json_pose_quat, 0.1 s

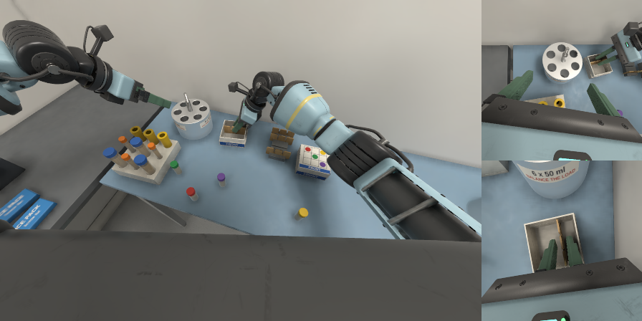R 638 33 43, 5 48 -88, 99 -10 0, 20. L 586 268 211, 55 -34 -76, -54 -84 0, 106. Base. Head 1 57. Camera 184 2 497, 55 1 -84, 3 -100 0
{"right": {"position": [0.638, 0.033, 0.043], "rotation": [0.165, -0.720, -0.648, -0.185], "gripper": 0.020}, "left": {"position": [0.586, 0.268, 0.211], "rotation": [0.094, 0.901, -0.263, 0.331], "gripper": 0.106}, "base": [0.000, 0.000, 0.000], "head": [0.026, 0.991]}

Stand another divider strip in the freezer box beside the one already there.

{"right": {"position": [0.637, 0.024, 0.068], "rotation": [0.163, -0.728, -0.639, -0.187]}, "left": {"position": [0.581, 0.230, 0.200], "rotation": [0.104, 0.886, -0.321, 0.317], "gripper": 0.066}}
